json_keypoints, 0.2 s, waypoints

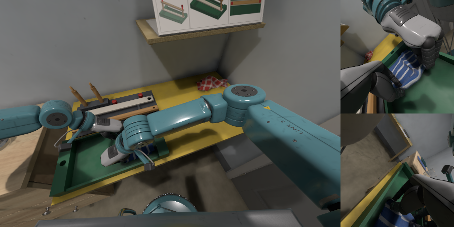R 320 179 28, 20 6 -98, -31 95 0, 0, tips 13 35 125, 17 53 126, 7 44 66. L 411 209 28, 0 0 -100, -31 95 0, 0, tips 15 -34 124, 17 -52 126, 7 -44 66. Base. Head -2 52. Camera 184 -3 479, 62 -2 -79, -4 -100 0
{"right": {"points": [296.5, 171.5, 145.4, 323.4, 169.4, 28.0, 317.2, 188.4, 28.0], "thumb": [13.4, 35.0, 124.7], "index": [16.7, 52.6, 125.7], "middle": [6.7, 43.8, 65.7]}, "left": {"points": [411.5, 208.2, 147.8, 408.4, 218.2, 27.9, 414.6, 199.2, 27.8], "thumb": [14.7, -34.4, 124.5], "index": [16.7, -52.2, 125.7], "middle": [6.6, -44.0, 65.5]}, "base": [0.0, 0.0, 0.000], "head": [-0.035, 0.908]}

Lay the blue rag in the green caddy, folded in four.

{"right": {"points": [296.6, 171.6, 145.2, 326.9, 158.6, 27.9, 313.7, 199.3, 27.8], "thumb": [15.4, 20.0, 123.7], "index": [15.7, 73.6, 124.7], "middle": [6.7, 43.8, 71.7]}, "left": {"points": [411.6, 208.1, 147.6, 404.9, 229.0, 27.7, 418.3, 188.3, 27.5], "thumb": [14.7, -19.4, 124.5], "index": [14.7, -75.2, 124.7], "middle": [6.6, -43.0, 73.5]}, "base": [0.1, 0.0, 0.000], "head": [-0.035, 0.906]}
